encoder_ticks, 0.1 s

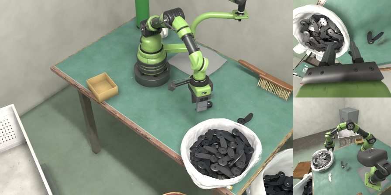R joints -24 46 73 -18 63 -96, 378 165 183, 11 4 -99, -96 -23 -12, 43. Camera 1303 -21 1165, -70 -1 -71, 3 100 -4
1777,2573,2881,1846,2763,952,43

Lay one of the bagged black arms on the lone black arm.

1780,2617,2840,1849,2737,828,43
